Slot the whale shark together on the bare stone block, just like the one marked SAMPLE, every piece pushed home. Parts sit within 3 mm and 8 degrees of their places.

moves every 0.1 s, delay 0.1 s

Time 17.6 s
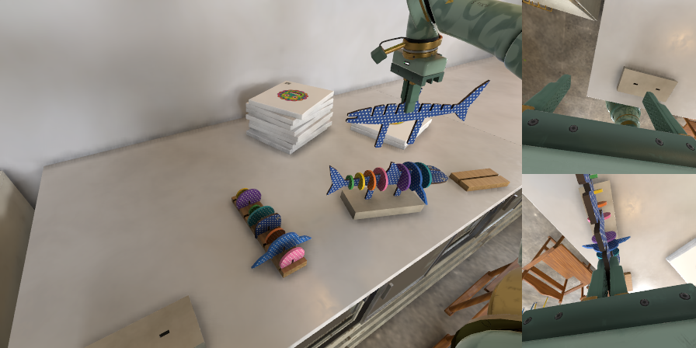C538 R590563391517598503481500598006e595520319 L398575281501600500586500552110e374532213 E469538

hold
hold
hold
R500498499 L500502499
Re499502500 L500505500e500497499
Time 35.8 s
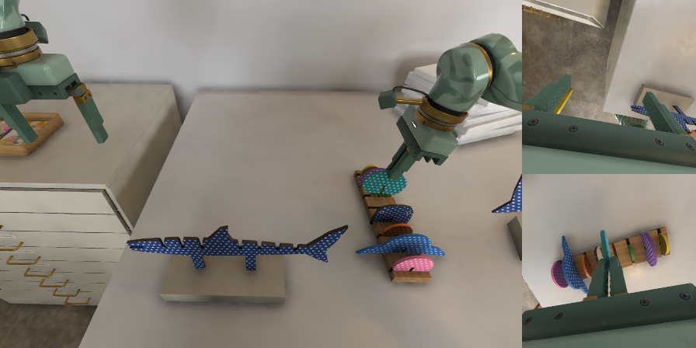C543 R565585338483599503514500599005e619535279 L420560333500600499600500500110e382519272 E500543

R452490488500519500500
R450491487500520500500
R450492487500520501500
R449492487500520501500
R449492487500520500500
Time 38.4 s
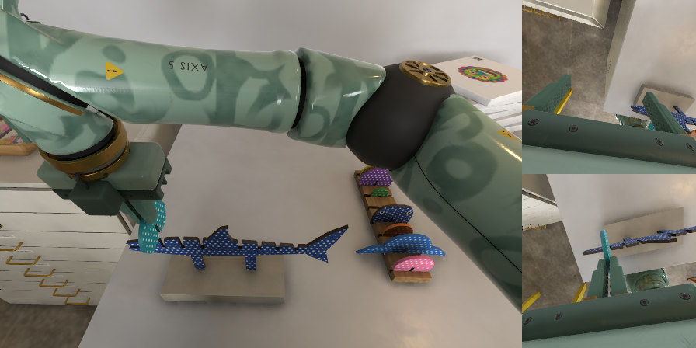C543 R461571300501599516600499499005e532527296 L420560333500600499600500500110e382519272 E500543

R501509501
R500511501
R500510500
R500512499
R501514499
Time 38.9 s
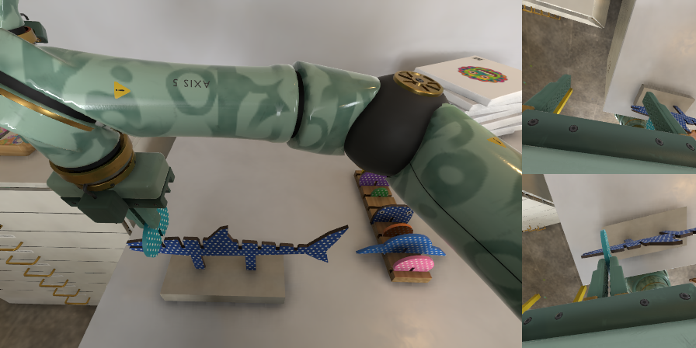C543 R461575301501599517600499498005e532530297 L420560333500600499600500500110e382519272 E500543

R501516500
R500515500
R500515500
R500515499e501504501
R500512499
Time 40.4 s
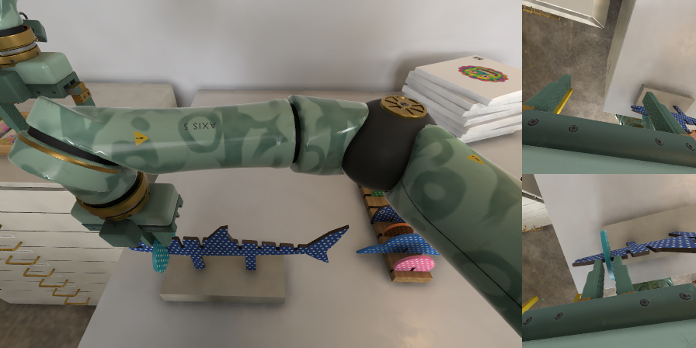C543 R461586300501599517600500498016e532536297 L420560333500600499600500500110e382518272 E500543

R505471501500499500500
R516468502500492500500
R529473503500484500500
R541482506500477500500
R549491508500473500503
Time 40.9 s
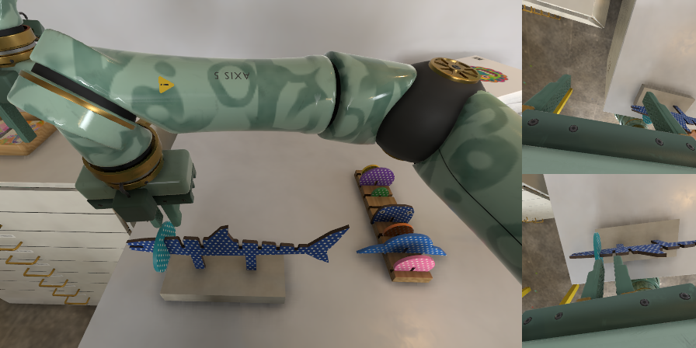C543 R469574302498598517599500513016e540528299 L420560333500600499600500500110e382518272 E500543

R553496508500471500500
R554496507500471499500e562502503
R554496506500471499500
R554497507499471499500
R555497507499471499500
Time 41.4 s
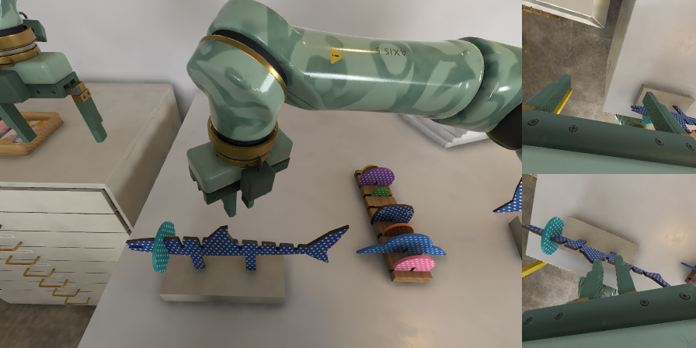C543 R496571306490598514580500560019e570527302 L420560333500600499600500500110e382518272 E500543

R554497507500471500500
R554497506500471500500
R554497506499471499503
R555497506499471499500
R554498506500471499500
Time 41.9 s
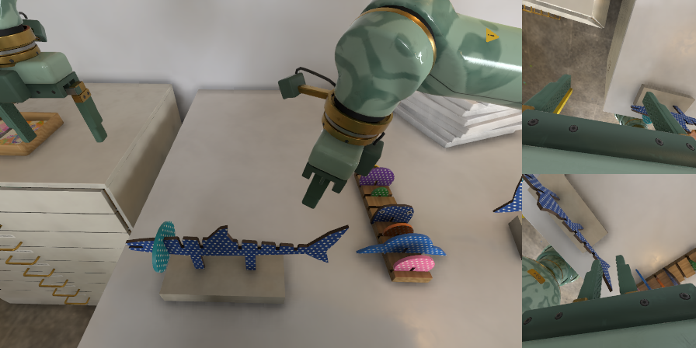C543 R524570309484599507539500592022e600527293 L420560333500600499600500500110e382518272 E500543

R553503505500473500500
R551509504500476499500
R549518503499485499500
R548525502499494499500
R545532500
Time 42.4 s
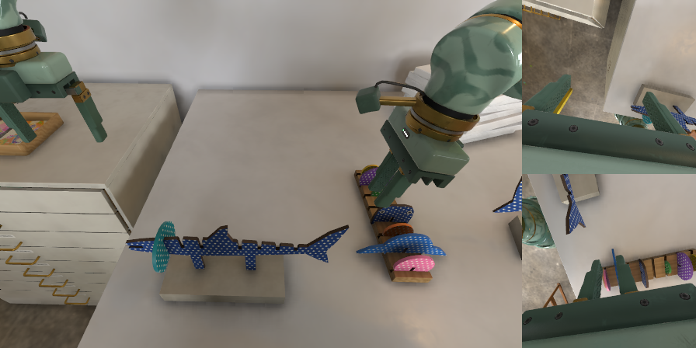C543 R550574312482598500502501600022e620528277 L420560333500600499600500500110e382518272 E500543

R542534499
R540536498
R538533499
R530527499
R522519499
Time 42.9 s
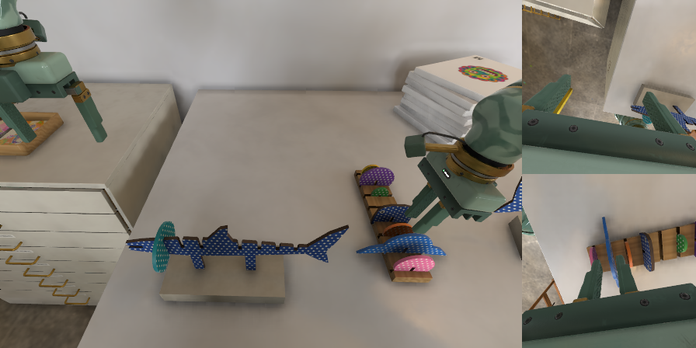C543 R571592312482598499502501600022e631536262 L420560333500600499600500500110e382518272 E500543

R511510499
hold
hold
R500499500
R500500500501500500496
R500506500
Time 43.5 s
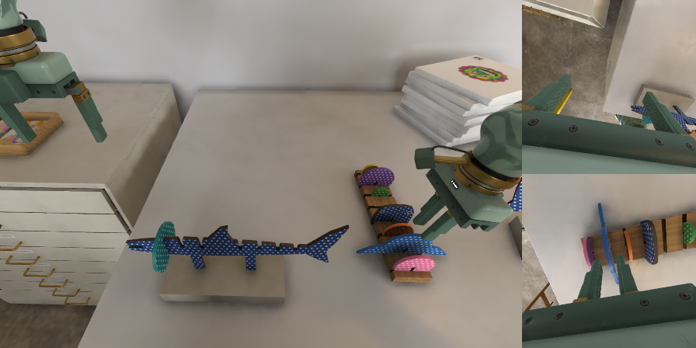C543 R575596312483599499502501600022e633538258 L420560333500600499600500500110e382518272 E500543

R500511499
R500513499
R500511499
R500508500
R500504500500500499482
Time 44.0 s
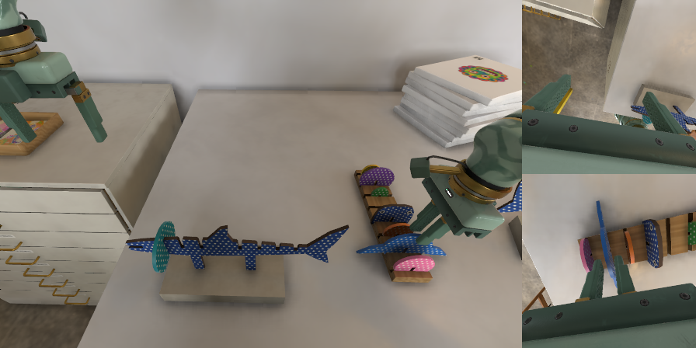C543 R575601311483598500502500600018e633540258 L420560333500600499600500500110e382518272 E500543

hold
hold
hold
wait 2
R499496499
R496484500501501501500
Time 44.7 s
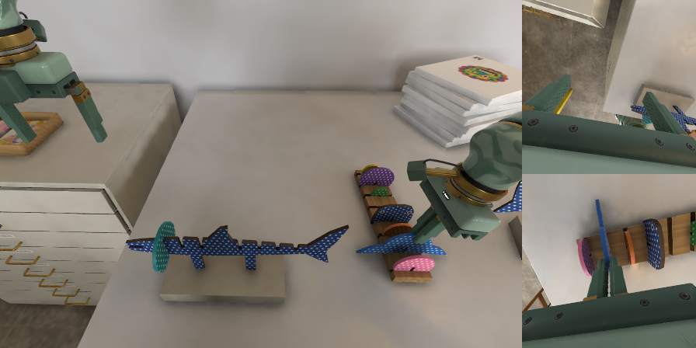C543 R575602312484599500502500600005e633540259 L420560333500600499600500500110e382518272 E500543

R490473501500503501500
R473473505500511500500
R456479508500519500500
R446483510500523500500
R445484510500523501500
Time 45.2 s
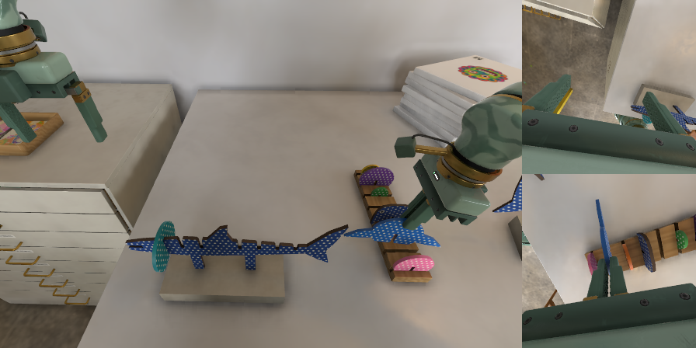C543 R564592313484599503517500599005e629538266 L420559333500600500600500500110e382518272 E500543

R445485509501523501500
R445485509501523501500
R445484509500523500500
R445484510500523500500
R445485509501524501500
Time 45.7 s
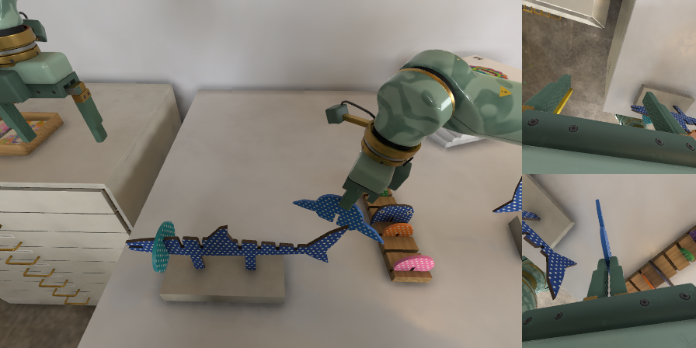C543 R536584319486599509555500584005e610536286 L420560333500600499600500500110e382518272 E500543

R446485509501523501500
R446484509500523501500
R446484509500523501500
R446485509501524500500
R447485509501523500500
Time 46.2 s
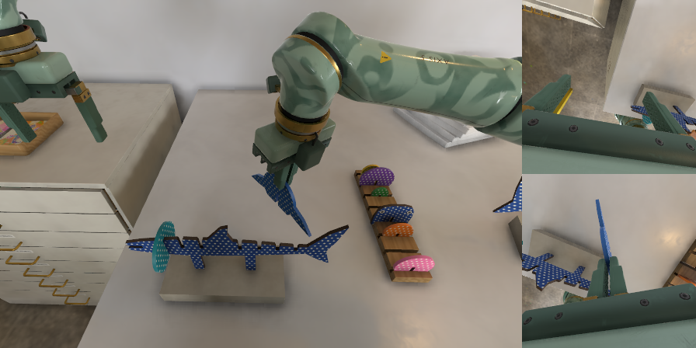C543 R508576324491599514584500554005e583531300 L420560333500600499600500500110e382518272 E500543

R446485508501523501500
R447485507501523501500
R452487503501523500500
R457488496501522500500
R465492480501516501500
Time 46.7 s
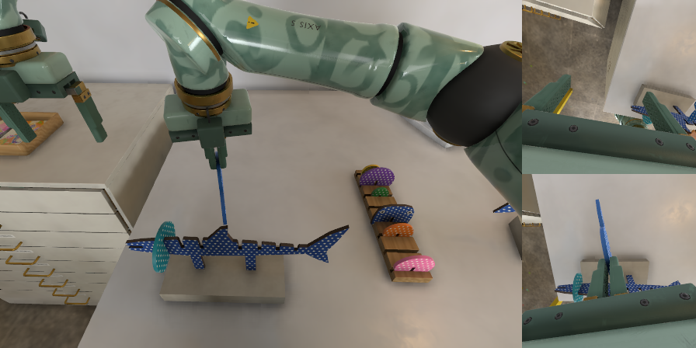C543 R481569327498599517599499514005e551525301 L420560333500600499600500500110e382518272 E500543

R474496464500509501500 L501499499
R486501452
R494503449500501500500
R499504456
R500503467
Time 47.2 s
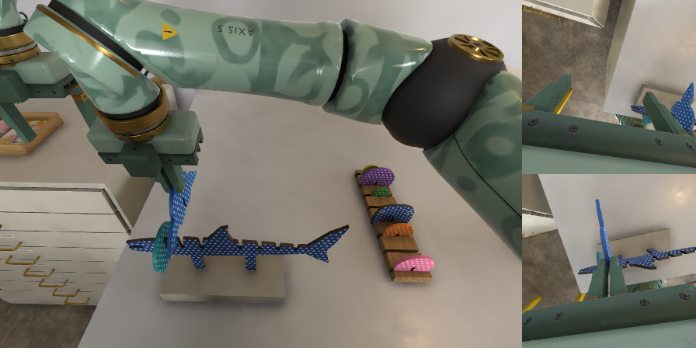C543 R469567309500598518600500498005e540523299 L420560333500600499600500500110e382518272 E500543

R501502482
hold
R500500499
hold
R500500499
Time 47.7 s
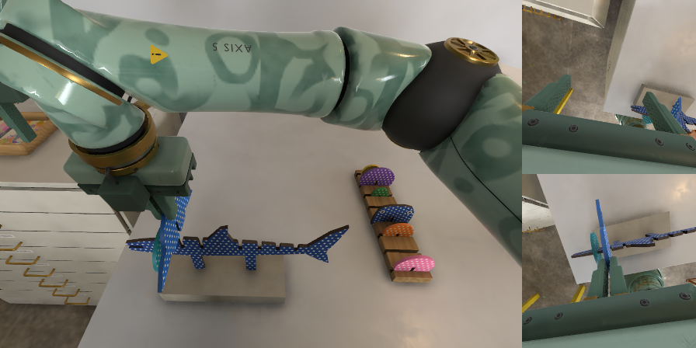C543 R469568300501598518600500498005e540524299 L420560333500600499600500500110e382518272 E500543

R501502499
R501505498499500499500
R501507499
R500509499
R500511500e502512502
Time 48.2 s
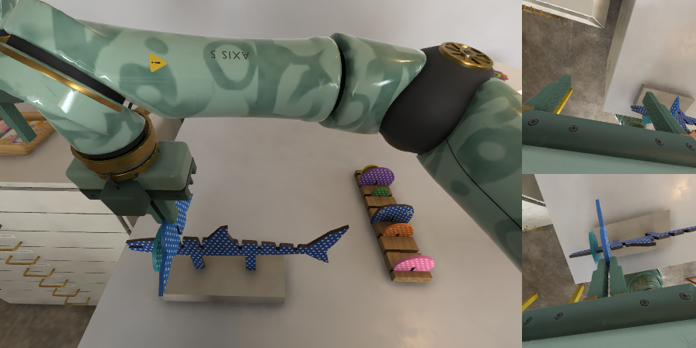C543 R469570300502599516600499498005e539525299 L420560332500600499600500500110e382518272 E500543

R501513499
R501513499
R500513499
R500513500
R500514500
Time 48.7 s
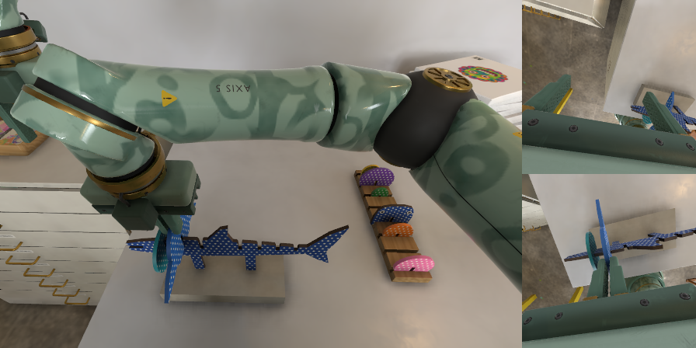C543 R469577300502599517600499498005e539530300 L420560333500600499600500500110e382518272 E500543

R501514500
R500513499
R500510499
R500507499
R500504500
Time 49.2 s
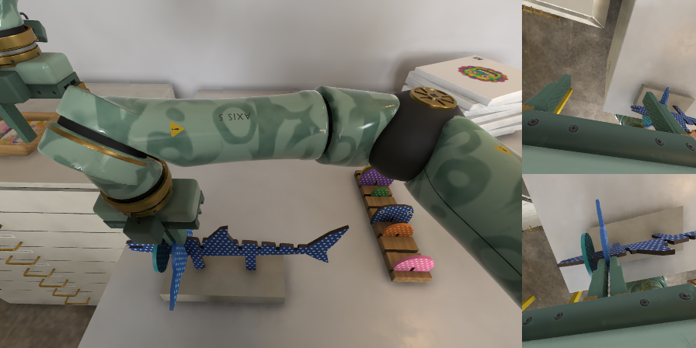C543 R469584300502599516600499498005e540535300 L420560333500600499600500500110e382518272 E500543

hold
hold
hold
R501500499500500500510
R501499499500500500511
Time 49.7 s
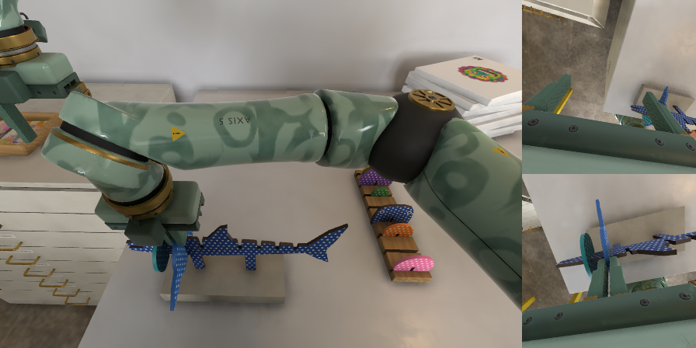C543 R469585300501599517600499498010e540535300 L420560333500600499600500500110e382518272 E500543

hold
R500497500
R503486501
R508476504500498500500
R520481511500491500500
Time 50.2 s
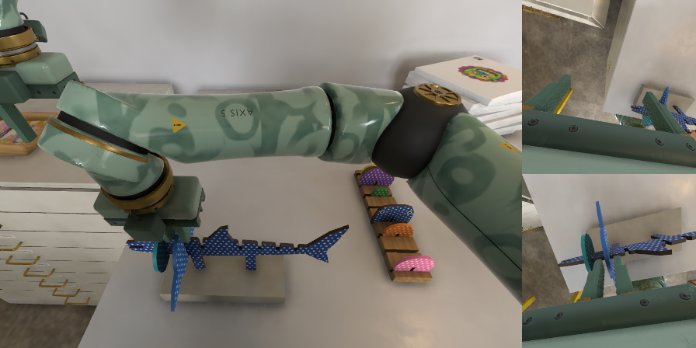C543 R470581300501599517600499499016e540534300 L420560333500600499600500500110e382518272 E500543

R532494519500485500500
R540503524500482500500
R541505525500481500500
R541505525500481500500e548507502
R542505524500481500503
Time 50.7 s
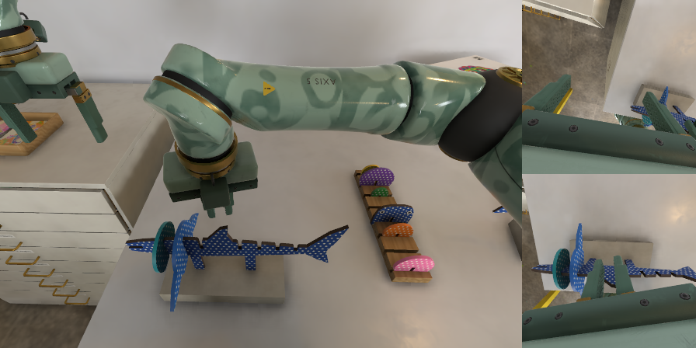C543 R487580311496599517596499527016e559531303 L420560333500600499600500500110e382518272 E500543

R542505525500481500500
R542504525500481500500
R541504524500482500500
R542505524500482499500
R542505524500481499500
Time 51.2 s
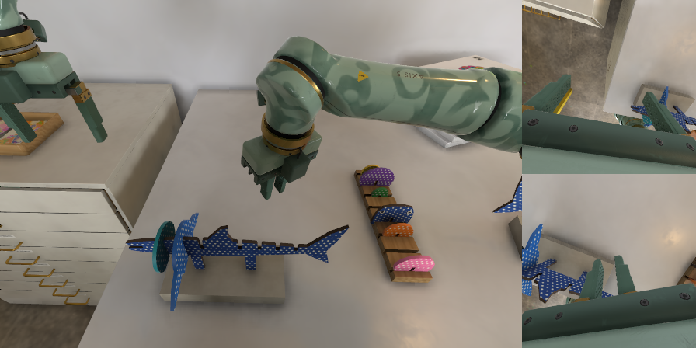C543 R508582324490599514582500558019e582533300 L420560333500600499600500500110e382518272 E500543

R541505524500481500500
R541505524500481500500
R542505524500482500500
R542504524500481500500
R542504524500481500500
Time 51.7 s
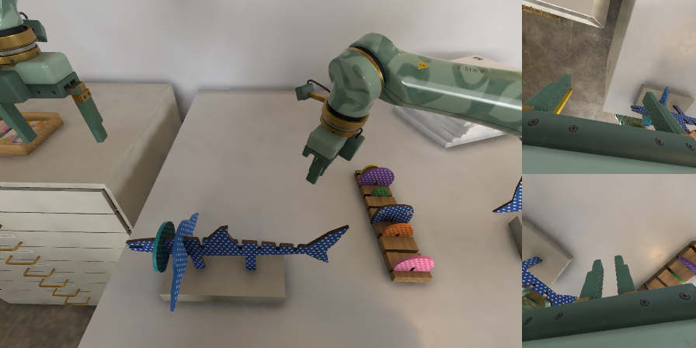C543 R530585337486599509558500582019e598534294 L420560333500600499600500500110e382518272 E500543

R541504524501481500500
R541505523501481500500
R542505524500481500500
R542504524500481500503
R541505522501482500500
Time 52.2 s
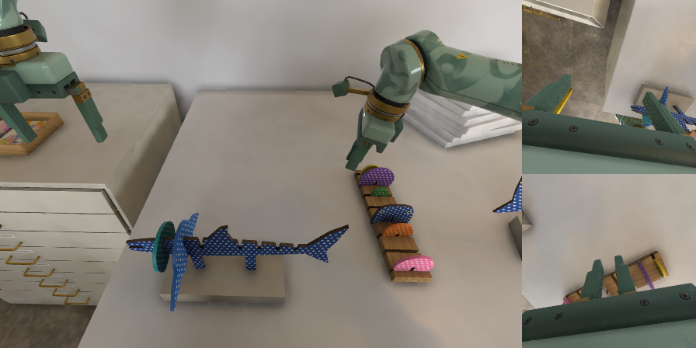C543 R552588350483598504527501596019e605534290 L420560333500600500600500500110e382518272 E500543

R541507521501482499500
R542512517500485499500
R541516512500490500500
R535518506
R526516502501498499500
